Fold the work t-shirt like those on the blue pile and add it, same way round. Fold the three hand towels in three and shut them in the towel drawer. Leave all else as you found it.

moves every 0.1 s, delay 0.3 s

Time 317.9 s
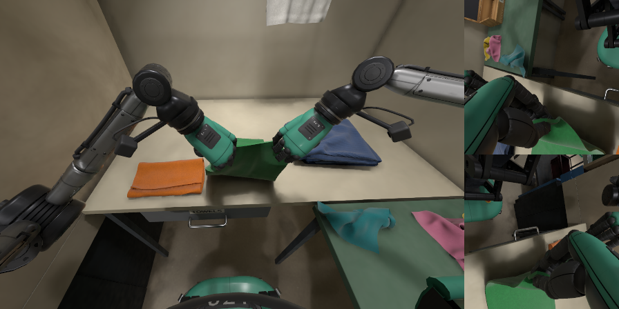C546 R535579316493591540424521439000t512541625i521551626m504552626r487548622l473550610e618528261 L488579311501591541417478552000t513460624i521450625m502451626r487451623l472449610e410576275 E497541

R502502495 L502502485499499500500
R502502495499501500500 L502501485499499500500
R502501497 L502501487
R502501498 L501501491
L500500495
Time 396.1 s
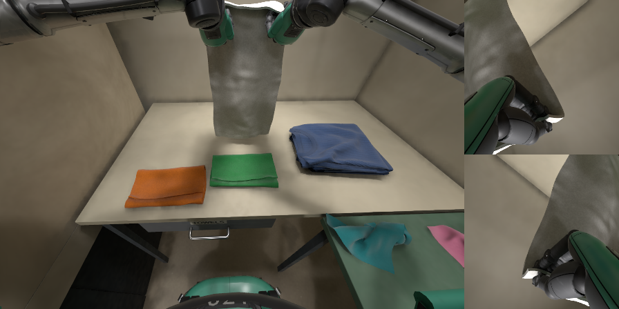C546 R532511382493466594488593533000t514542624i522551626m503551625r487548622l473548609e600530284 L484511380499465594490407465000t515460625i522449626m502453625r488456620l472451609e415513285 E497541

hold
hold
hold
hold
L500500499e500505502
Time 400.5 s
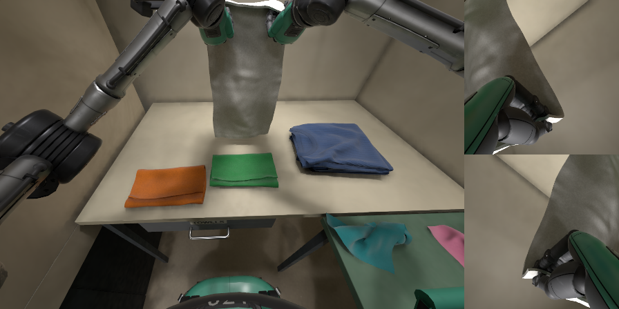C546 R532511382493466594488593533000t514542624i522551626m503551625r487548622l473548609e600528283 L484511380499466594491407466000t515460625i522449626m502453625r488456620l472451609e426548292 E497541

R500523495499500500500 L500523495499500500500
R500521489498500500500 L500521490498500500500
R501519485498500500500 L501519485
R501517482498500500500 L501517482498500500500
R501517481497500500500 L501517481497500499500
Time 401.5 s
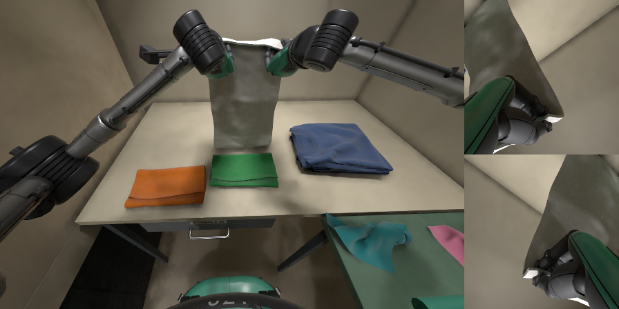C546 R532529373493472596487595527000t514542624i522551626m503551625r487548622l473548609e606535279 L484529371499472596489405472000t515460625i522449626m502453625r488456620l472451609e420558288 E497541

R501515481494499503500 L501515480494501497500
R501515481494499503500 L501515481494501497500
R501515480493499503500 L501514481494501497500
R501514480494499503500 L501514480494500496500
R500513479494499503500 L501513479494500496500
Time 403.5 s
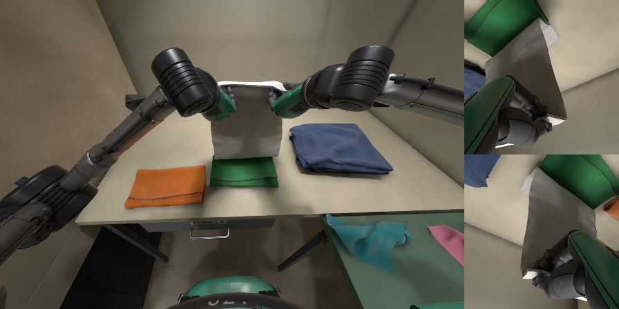C546 R533548350490495599475597502000t514542624i523551626m503551625r487548622l473548609e615538267 L485548347501495600476403495000t515460625i522449626m502452625r488456620l472451609e416570282 E497541

hold
hold
hold
hold
hold
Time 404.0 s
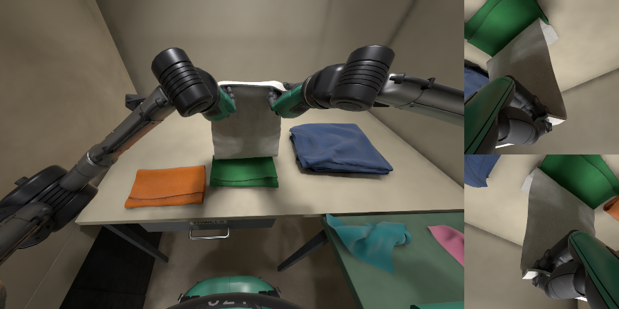C546 R533548350490495599475597502000t514542624i523551626m503551625r487548622l473548609e615538267 L485548347501495600476403495000t515460625i522449626m502452625r488456620l472451609e416570282 E497541

hold
hold
hold
hold
hold
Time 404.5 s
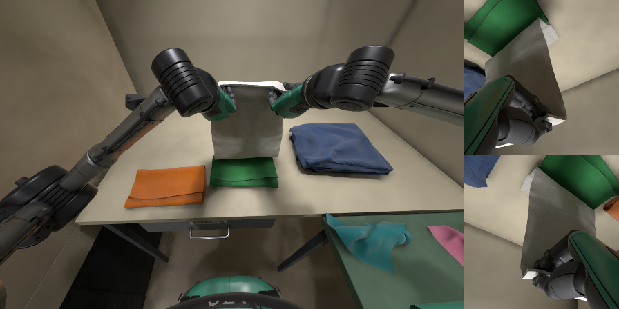C546 R533548350490495599475597502000t514542624i523551626m503551625r487548622l473548609e615538267 L485548347501495600476403495000t515460625i522449626m502452625r488456620l472451609e416570282 E497541

hold
hold
hold
hold
R500502496497500502500 L500502496497499498500
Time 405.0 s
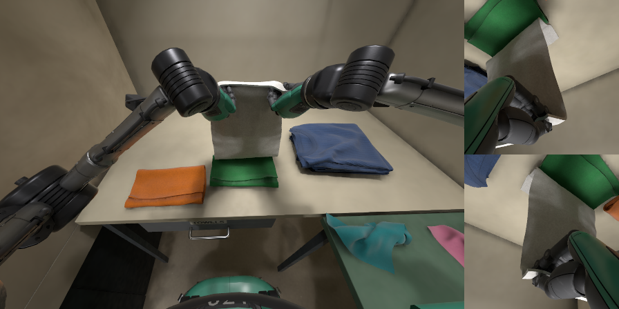C546 R533548350490495599475597502000t514542624i522551626m503551625r487548622l473548609e615538267 L485548347501495600476403495000t515460625i522449626m502452625r488456620l472451609e416570282 E497541

R500505492494501503500 L501505492494499495500
R501509487490501506500 L502509487491499493500
R501511483488501507500 L502511484488499492500
R501512482486501508500 L501512482486499491500
R501512482485502508500 L501512482486498491500
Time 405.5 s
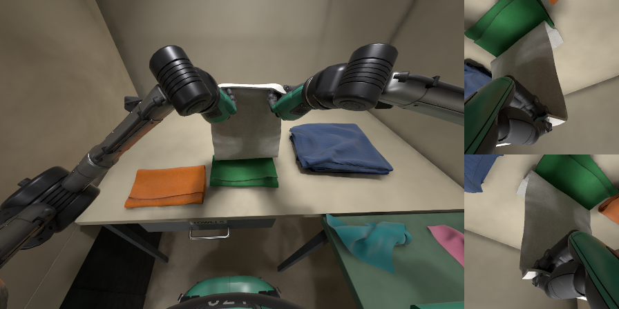C546 R533550347491500600472596497000t514542624i523551626m503551625r487548622l473548609e616538266 L486550345500500600471404500000t515460625i522448626m502452625r488456620l472451609e416571281 E497541

R500512483485502509500 L501512483487498491500
R501513483486501509500 L501512483487498490500e501506496
R501513483486501508500 L501513483486499490500e495502496
R501512483486501508500 L501513483486499491500e491498497
R502512484486502508500 L501512484487498491500e489498496
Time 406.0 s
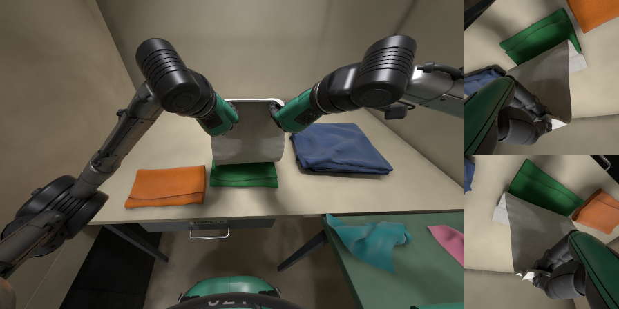C546 R533557338492524597458587475000t514542624i523551626m503551625r487548622l472549609e618537263 L487557336499523597456412521000t515460625i522448626m502452625r488455620l472451610e419575280 E497541

R502513484485502508500 L501512484487498491500e488498496
R502513484485503507500 L500513484486497492500e488497497
R502513484485504506500 L500513484485496493500e489496498
R502512484485505505500 L501512485485495494500e491494499
R502512484485505505500 L501512485485495494500e491494498
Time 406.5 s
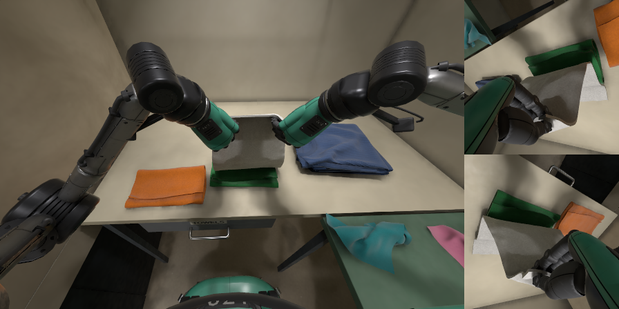C546 R534565329490546588446572456000t514542624i522551626m503551625r487548622l472550610e620538258 L488565327502546589443428539000t515460625i522448626m502452625r487454621l472451610e415575278 E497541

R502513484484505505500 L501512484485495494500e491495498
R503513485484506504500 L500513484485494495500e494500496
R503513485484506504500 L500513485485494495500
R503513486485506504500 L500513486484494495500
R503514486485506505500 L500514486484494494500
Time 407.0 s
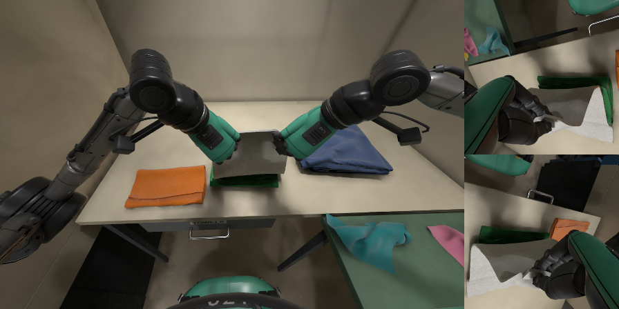C546 R534572320492567574437554444000t513542624i522551626m502551626r487548622l472551610e620538257 L489572318502567574432446550000t515460625i522448626m502452625r487453621l472451610e411573277 E497541

R503515486485506504500 L499515486485494495500
R503516486484505503500r501498499 L499517486485495496500
R503517487484505502500 L499518487485495497500
R503519488484505501500 L499519487484495498500
R503519489484505500500 L499519488484495499500e496506493
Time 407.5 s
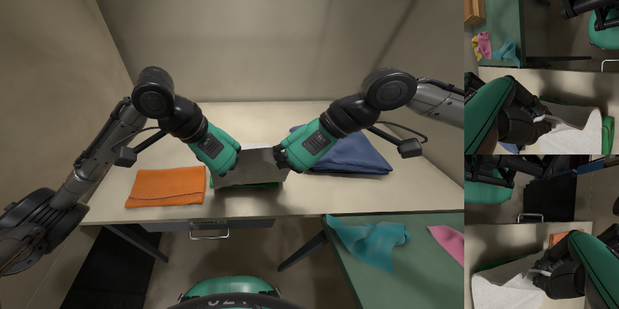C546 R535580311493584554429534438000t513542624i522551626m502551626r487549623l471553611e621540256 L490579309502584554424466555000t514460625i522448626m502451626r487452622l472450610e411577274 E497541

R503517491487504500500 L498518491486496500500e493501495
R503513494491503500500 L497514494490497500500e492499496
R503507497495503500500 L497508497e494499497
Re501497498 L497503499498499500500t505466483
hold
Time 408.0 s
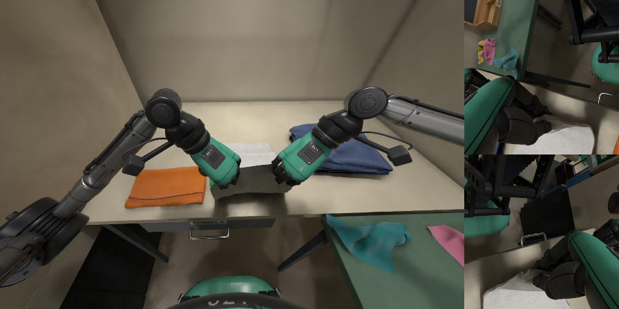C546 R535589304495595531426518435000t513542624i522550626m502551626r487549623l471553611e620542258 L491589302502595532420483557000t514460625i522448626m502451626r487451622l472450610e411581271 E497541

R503500501
hold
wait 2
R503505501499501500500 L499506500499499501500
R503511502497500500500 L500512499498499501500
R503519503496500500500 L501520500496500501500
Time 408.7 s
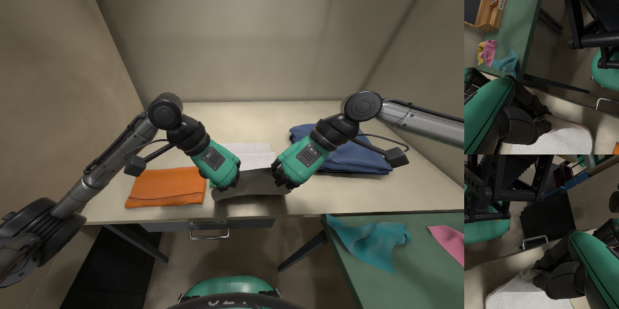C546 R535590304496596529425516436000t513542624i522550626m502551626r487550623l471553611e619542259 L491590302502596529420485557000t514459625i522448626m502451626r487451623l472450610e410581271 E497541

R503524505495500499500 L501524502494501501500
R502524510494500499500 L500525508493501501500
R502522517494499499500 L498522515494501501500
R501519522494499499500 L497520520494501501500
R501517524494499499500 L497517522494501501500
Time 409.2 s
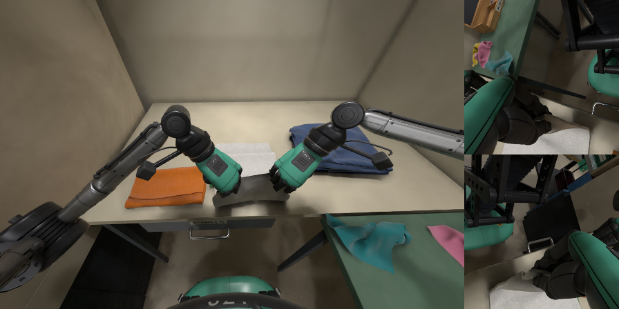C546 R535598304497597522427513433000t513542624i522550626m502551626r487549623l472553610e618544261 L492598301502598522421488560000t514459625i522448626m502451626r487452622l472450610e410583269 E497541

R501514525495499499500 L497515523495501501500
R501513526497499499500e485504519 L497513524497501501500
R501512526497499499500e484503519 L498513524497501501500
R500513525 L497513525497501501500
R501514524498500499500 L497515524
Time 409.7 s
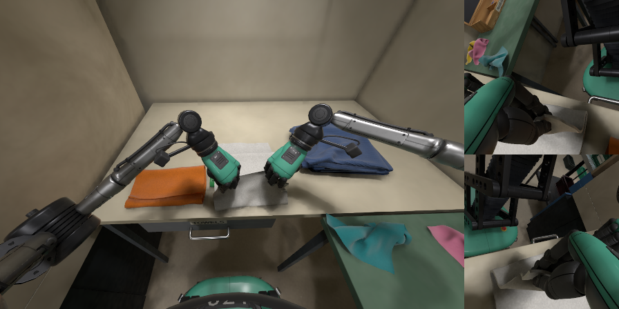C546 R535607315498599511429506430000t513542624i522550626m502551626r487549623l472552610e611549271 L491607311501599512423493563000t514459625i522448626m502451626r487452622l473451610e415583272 E497541

R501515523499500499500 L497515523499501500500
R501513519 L498514518
R501511513500500500500 L498510513
R502506507 L498506507
hold
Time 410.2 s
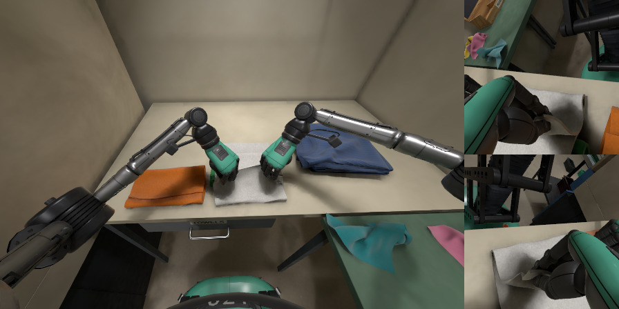C546 R534613327499600507430504428000t513542624i522550626m502551626r487549623l472552610e603552280 L491613323501600507424496565000t514458624i522449626m502450626r487452622l473451610e421581276 E497541

hold
hold
R501503502 L498503504
R501506504 L498506506
R502508504 L498508508
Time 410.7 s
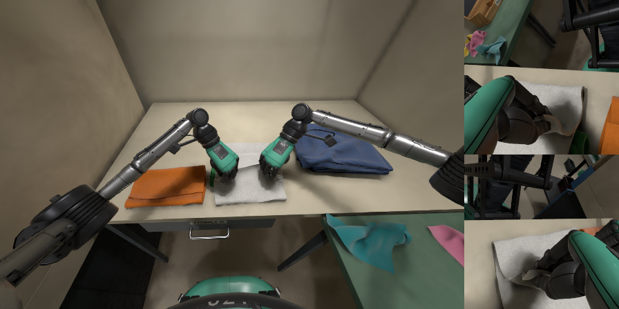C546 R534615329498600507431504428000t513542624i522550626m502551626r487548622l472551610e600553282 L491615325501600507424496565000t514458624i522449626m502450626r487452622l473451610e423580278 E497541

R502507504500501499500t506531484 L498507507
R503504504t505523489i497486493m502494496r500501499l500500499 L497505506t504476489i497515493m503507496r501501498l499498500
R504501503t503510496i498495497m502498498r500503499l500502499 L496502504t502489496i498507497m502503498r501498499l499496500
R505500503t502494500i499507500m501507500r500507500l499509500 L495501504t501504500i499493500m502493499r501494499l499488501
R504500504t502497501i500503500m501502500r500505499l500503499 L495500503t502501500i500500499m501498499r500497500l500496500
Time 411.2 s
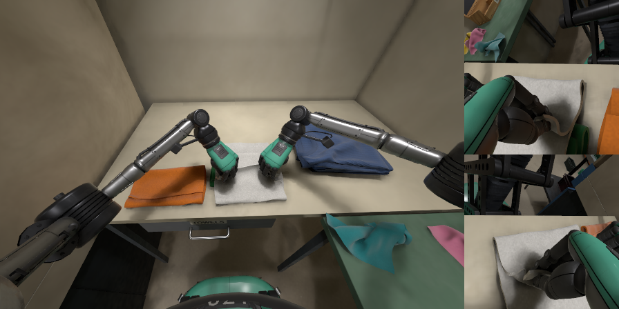C546 R534618330499600507431504428000t513542624i522550626m502551626r487548622l472551610e599554282 L491618328501600507424496565000t514458624i522449626m502450626r487452622l473451610e424580278 E497541

R504500504t503492501i500508500m501506500r500509499l501506499 L495500503t502507500i499495498m502494498r500493499l499492499
R503500503i500504500m500503500r500504500 L496500503t502504500i499498499m501497499r500495500l500498499
R503500503t501491500i500508500m500507500r500508500l500509500 L496500503t502510500i499491499m501491499r500491500l500494500
R503500503t500498500i500501500m500501500r500501500l500502500 L497500503t500504500i500497500m500497500r500497500l501497500
R503500502t500495500i500505500m500505500r500506500l499505500 L497499503t500507500i501493501m500493501r500493500l500492500
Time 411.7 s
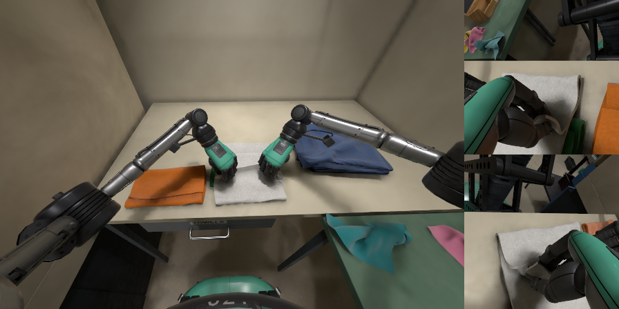C546 R536618332499600507430504428007t515536625i521558626m504558626r487558621l473560609e598554283 L489618329501600507424496565004t515463624i521444625m504444625r488443621l472441609e424580279 E497541

R503499502t500499500i500502500m500502500r500502500l500501500 L497499503t499503500i501497501m499497501r500497500l500495500
R503499503t500493500i500507500m500507500r500507500l500507500 L497499503t500508500i500492500m500492500r500492500l500491500
R503499503t500499500i500501500m500502500r500501500l500501500 L497500502t500502500i500498500m500498500r500498500l500498500
R502500503t500494500i500506500m500506500r500506500l500506500 L497500502t500506500i500494500m500494500r500494500l500494500
R502500503t500491500i500510500m500510500r500510500l500509500 L497500503t500510500i500490500m500490500r500490500l500491500
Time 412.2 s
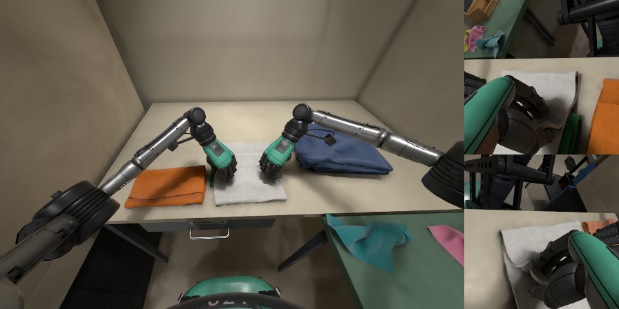C546 R537618333499600507430504428020t515529625i521564626m504564626r487565621l473567609e598554283 L487618331501600507424496565021t515471624i521435625m504435625r488435622l472433609e424579279 E497541

R502499505t500489500i500511500m500511500r500511500l500510500 L497499505l500491500
R502498508m500507500l500507500 L498498508
R501498510 L498498509l500498500
R500499509 L499499509
R500499509 L499499509
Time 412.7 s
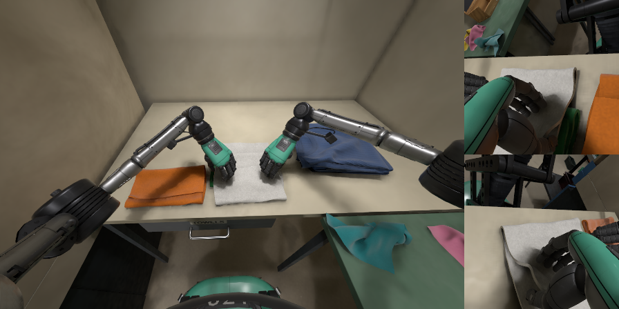C546 R539618336499600507430504429044t515518625i521576626m504577626r487577622l473578609e597554284 L485618333501600507424496565045t515483624i521423625m504423625r488423622l473421609e424578280 E497541

R501497509e494496505 L499497509
R501492508e495493505 L498492508
R501485506 L499485507
R500477505 L499477505
R500473503 L499473503
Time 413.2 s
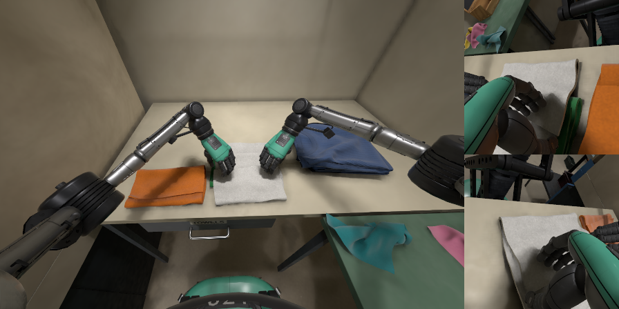C546 R539617341499600507430504428047t515516625i521578626m504578626r487578621l473580609e594554286 L485617337501600507424496565047t515484624i521422625m504422625r488422622l473420609e426576282 E497541

R500481501 L500481501
L500493500
hold
hold
hold
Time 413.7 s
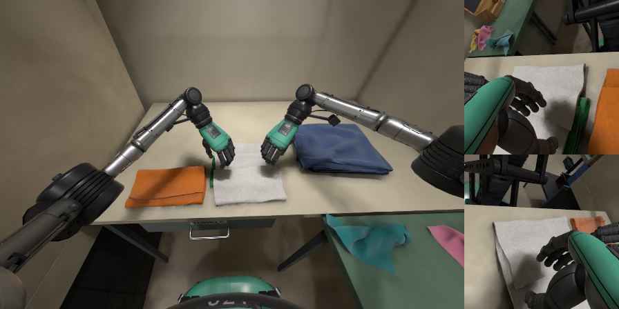C546 R539608343499600507430505428047t515516625i521578626m504578626r487578621l473580609e594550288 L484608340501600508424496565047t515484624i521422625m504422625r488422622l473420609e427572285 E497541

R500498502500504501500 L499498502499496500500
R501497505500509501500 L498496505499491500500
R502495509499514500500 L498495509499486500500
R502495512499517500500 L497495511499483499500
R502495513499518501500 L497495513499482499500
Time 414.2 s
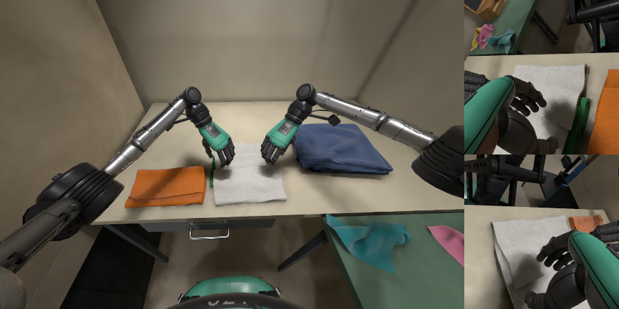C546 R539607343499600507428504431047t515516625i521578626m504578626r487578621l473580609e594550287 L484607340501600507422496562047t515484624i521422625m504422625r488422622l473420609e427571285 E497541

R502496513499519501500 L497496513499481499500
R501496513499519501500e504496498 L498496513499481500500
R501497513499519501500 L498497513499481500500
R501497513499519501500 L498497513499481499500
R501498513499519501500 L498498513499481499500
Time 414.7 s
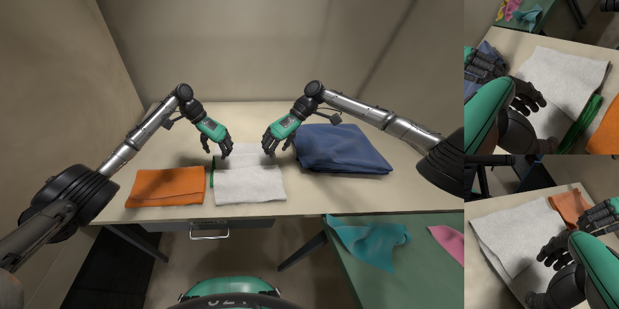C546 R540605349500600505410502456047t515516625i521578626m504578626r487578621l473580609e595550286 L483605346500600505406498535047t515484624i521422625m504422625r488422622l473420609e425572284 E497541

R500498514499519500500 L499498514499481499500
R500498514499519500500 L499499514500481499500
R499498514500519501500 L499499514500481499500
R499499513500518501500 L499499514499482499500
R500499513499518501500 L499499514499482499500
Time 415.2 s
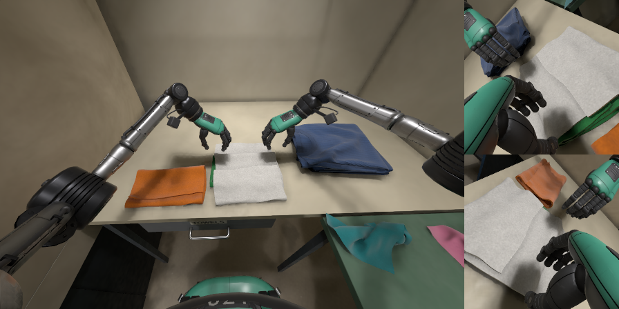C546 R540604356501600502401501489047t515516625i521578626m504578626r487578621l473580609e597549285 L482604353499600502400499502047t515484624i521422625m504422625r488422622l473420609e424572283 E497541

R500500514499519500500 L499499514499481500500
R500500514500519500500e502495500 L500500515500481500500e497499500
R498500515500519500500 L500500516500481500500
R497501516500519501500 L501501517500481500500
R495503517500519501500 L503502518500481499500
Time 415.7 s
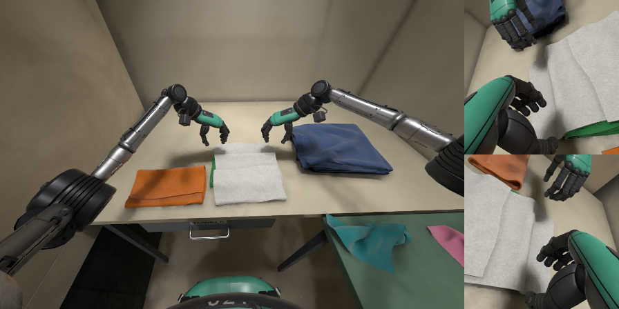C546 R540604363500600500403500522047t515516625i521578626m504578626r487578621l473580609e597549285 L481604361500600500405500469047t515484624i521422625m504422625r488422622l473420609e423573283 E497541

R495505518501519500500 L504505520501481500500
R493506519501519500500 L505507521501481500500
R493508519501519500500 L506508520501481500500
R493509519500519500500 L506510520500481500500
R492510517500519500500e488496509 L506511519500481500500
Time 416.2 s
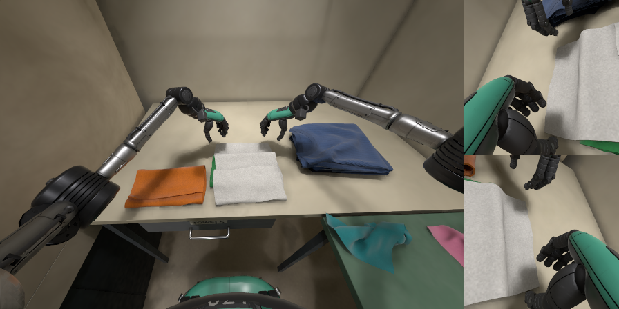C546 R538606372500600500416500554047t515516625i521578626m504578626r487578621l473580609e596548286 L482605370500600500421500439047t515484624i521422625m504422625r488422622l473420609e425572284 E497541

R493513516501519500500 L506513517501481500500
R494515513501519500500 L505515513501481500500
R495517510500518500500 L504518510500482501500
R497521506499517499500 L503522507499483501500
R498527503497515498500 L502527504497485502500
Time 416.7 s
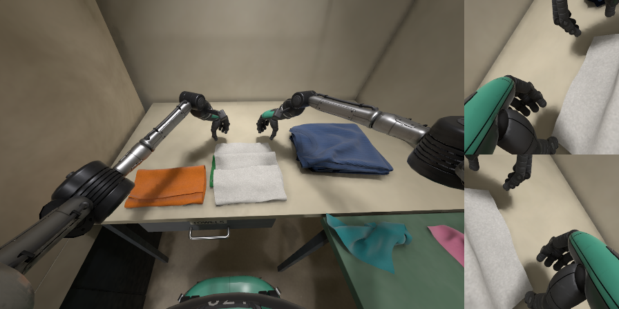C546 R534611381500600500439500579047t515516625i521578626m504578626r487578621l473580609e591547290 L485611380500600500446500416047t515484624i521422625m504422625r488422622l473420609e433571286 E497541

R499528501496511497500 L501528502496489502500
R499525501496506497500 L501525501496494502500
R500516500 L500515500
L500505499499500501500
hold
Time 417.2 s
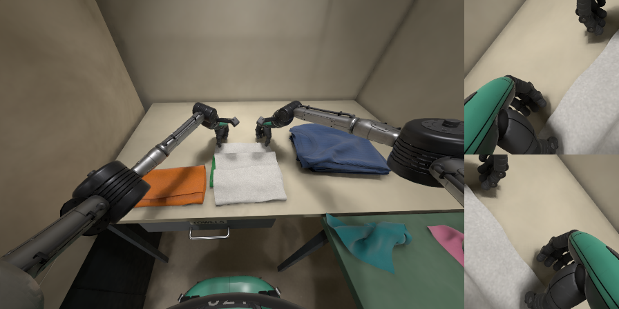C546 R533623383502600495461505592047t515516625i521578626m504578626r487578621l473580609e584550293 L486624382499600495469495405047t515484624i521422625m504422625r488422622l473420609e440572286 E497541

hold
R500501500499500500500
hold
L500501501
hold
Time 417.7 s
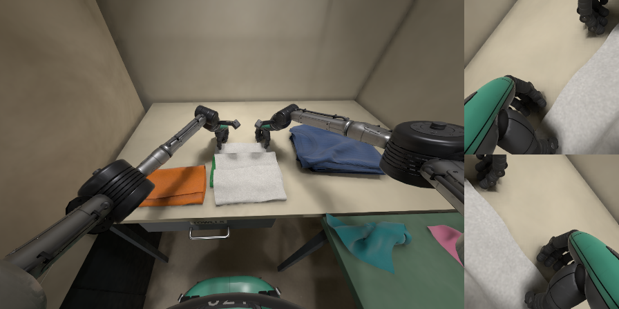C546 R533626384503600494461506592047t515516625i521578626m504578625r487578621l473580609e582552294 L486626382498600493470493405047t515484624i521422625m504422625r488422622l473420609e443571287 E497541

hold
Li500499501
Ri499500500
hold
Rt500503500i500499500m500499500r500495500l500495500 L499502500t500498500i500501500r500504500l500505500
R501501498t500509499i500496500m500498500r500494500l500494500 L499502499499500500500t500493499i500504499m500501500r500507500l500507500
R501501497499500499500t501517497i500491499m500495499 L499502497t501485498i500508499m500504500
R501501497t502526493i500485497m500492498r500497500l500497500 L499502496498500500500t502475494i500514497m500507498r500504500l500503500
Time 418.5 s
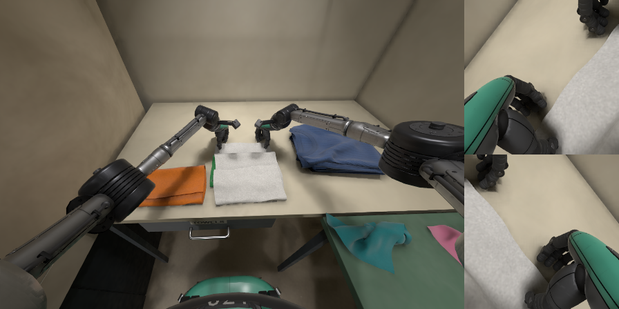C546 R533626384503600494461507592047t515516625i521578625m504578625r487578621l473580609e581552294 L486626383498600494470493405046t515484624i521423626m504422625r488422622l473420609e443571287 E497541

R500501497498500499500t502522493i500486497m500492498r500496500l500496500 L499501496498500501500t502478495i500513498m500508499r500503500l500503500
R501500497t502521492i500486497m500491498r500494500l500495500 L500500497498500501500t502477492i499514496m500510498r500504500l500505500
R500499498498500500500t501514495i500490498m500492499r500494500l500494500 L501500498i499511497m500509499r500506500l500506500
R501499497t501509497m500494499r500495500l500495500 L500499497498500500500t501490496i500510498m500507499r500507500l500506500
R500499497498500499500t501510496i499490497m500495499r500495500l500495500 L500499497498500501500t501489496i500511498m500505500l500505500
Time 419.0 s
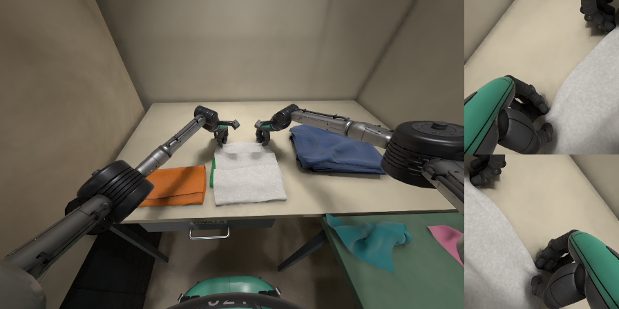C546 R534627382504600492462509592011t517541619i521564623m504570624r487571622l473573609e582551294 L486627381497600492470491405014t517461620i521436623m504429624r488429622l473427609e443572287 E497541

R501499497498500499500t500508497i499490497m500496500r500495500l500495500 L500499497498500501500i500511497m500504500r500505500l500505500
R500499498497500499500t501512496i499488497m500496500 L500500497497500501500t501486494i499513495m500504499r500504500l500505500
R501500497497500499500t501513495i500487496m500496500r500497500l500497500 L499500497497500501500t501487495i499513496m500504500r500504500l500504500
R500500497497500498500t501514493i500485495m500495499r500497500l500497500 L500500497497500501500t501485493i499515495m500504499r500503500l500503500
R500500497496500498500t501515493i500484495m500495499r500497500l500497500e494496503 L499501498496500501500t502484493i499516495r500503500l500502500
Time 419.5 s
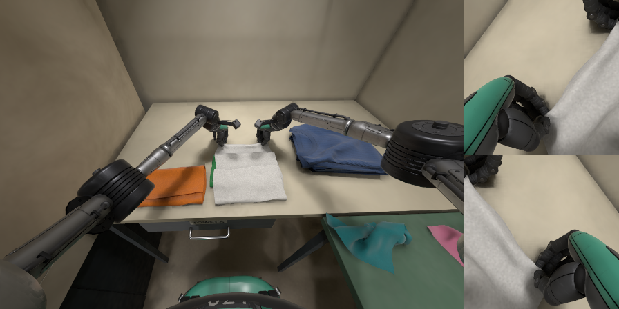C546 R534626381505599489462512592000t517546618i520562624m504560622r487562622l473565609e582551294 L486626380496599489470488405000t517455619i521440624m504440623r488438622l473436609e443571287 E497541

Rt501515493l500497500 L499501498496500501500m500504499r500503500l500502500
Rm501495499r500498500 Lt501485493l500502500
Rt501514494r500497500l499498500 Lt501486494i500516495r500502500l500502500
Rt500511496i499486496m500496499l499498500 Lt501489496i500514496m500503500l500502500
Rt501516492i499483494m500495498l500498500 Lt502483492i500518494m500505499r500502500
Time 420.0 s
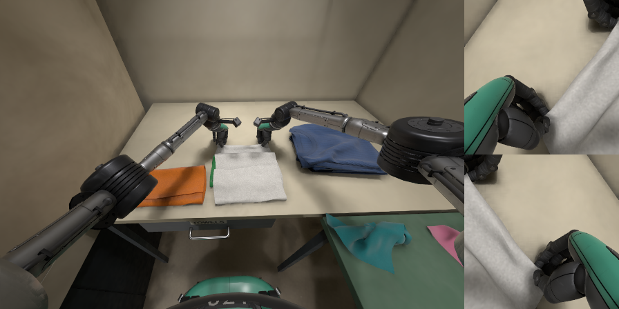C546 R534626380507598483462518591000t517547620i521561625m504558624r487558622l473560609e580550295 L486626379495598483470482406000t517455620i520440625m504442623r488443622l473441609e445569288 E497541

Rt501518491i498482493m500494497r500499500l500498500 L500502500t502481491i500519493m501506498l500502500
Rt501519490i498481493m501494497r500499500 Lt502479490i500520493r500502500l500502500
R499501500 Li499520492m501506497
Rr500499500 L501502499t502478489l500502500
Rm500494498l500499500 Li499521492r500502500
R500502500t502519490i500480493 Lm500506498
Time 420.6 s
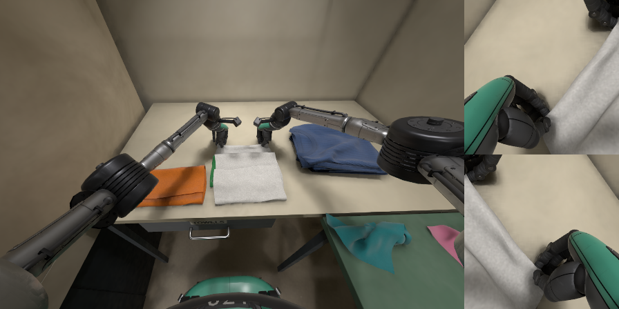C546 R534626380507598483462518591000t517547620i520561625m504557624r487555622l472556609e580550295 L486626379495598482471482406000t517455621i521441626m504444624r488447622l473444609e446569288 E497541

Rr500499500
Rt501520489m501493497l500499500 L500503500t501477488l500501500
Rt501521489i497480492r500499500 Lm500506497
Rr500499500 Lt501476488r500501500
hold
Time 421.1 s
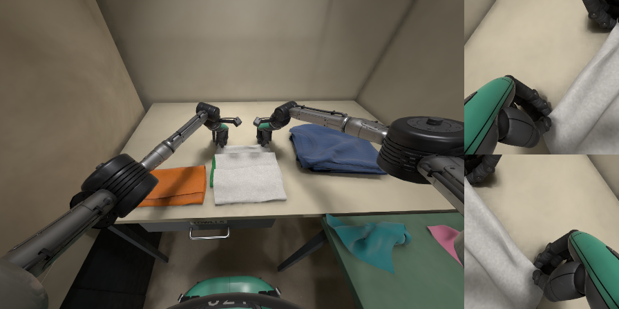C546 R534626380507598484462518591000t518547621i523560626m504555624r487553622l472555609e580550295 L486626379495598482470482406000t518455622i524442626m504446624r488449622l473446609e446569288 E497541

Li496521491
Ll500501500
R501500500 L501501499
R501495499 L500497498500500500500
R501489497 L500490497501500500500
R501482495501500500500 L501483495
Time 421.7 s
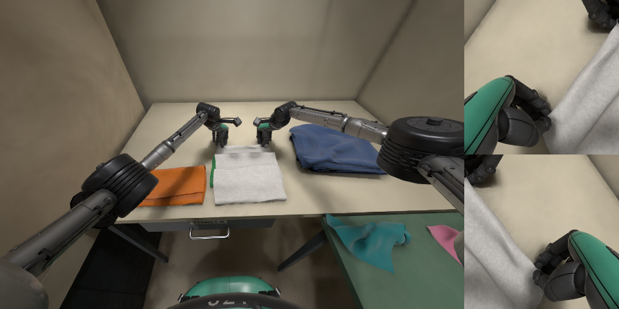C546 R534626380507598484462518591000t517547621i521560626m504555624r487552622l472554609e580550295 L486626379495598482470482406000t518455622i523441626m504447623r488450622l473448609e446569288 E497541

R500479492502500501500 L501479492502500499500
R501479491503500501500 L500478491503500499500
R501480490504500501500 L500479490504500499500
R500480490504500502500 L501481490503500499500e483504496
R500483490503500502500 L500483490503500499500
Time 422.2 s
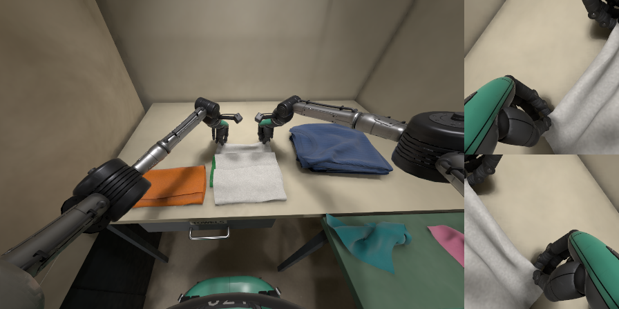C546 R534619377506599485462516591000t517547621i521560626m504555624r487552622l472554609e584547293 L487619376495599485470484406000t518455622i523441627m504447623r488450622l473448609e441571287 E497541

R500486492 L500486492502500499500
R500491494501500501500e506493497 L500492494501500499500
hold
hold
hold
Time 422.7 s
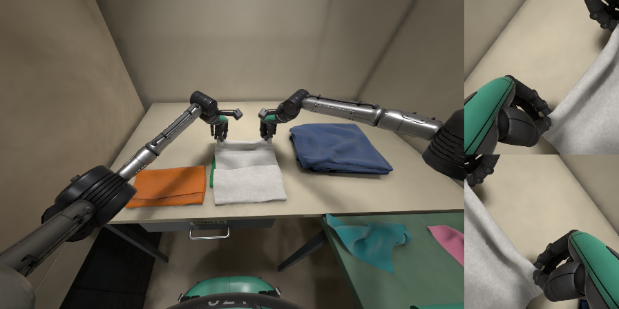C546 R534610373504599491462510592000t517547621i521561626m504555624r487552622l472554609e593543289 L487611372497600491470490405000t518455622i523441627m504447623r488450622l473448609e433574285 E497541

hold
hold
hold
L500498500
hold
hold
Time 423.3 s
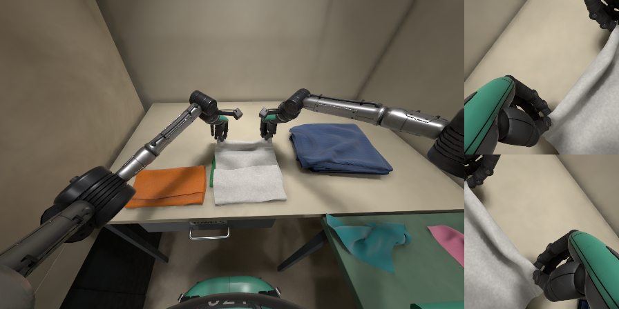C546 R534610372504600491462510592000t517547621i521561626m504555624r487552622l472554609e593541289 L487610371497600490470490405000t518455622i523441627m504447623r488450622l473448609e433574284 E497541

hold
R500495496501500500500 L500495495501500500500
R501490491502500500500 L500490490502500499500
R501484484503500501500 L500485484504500499500
R501481479504500502500 L500482478504500499500
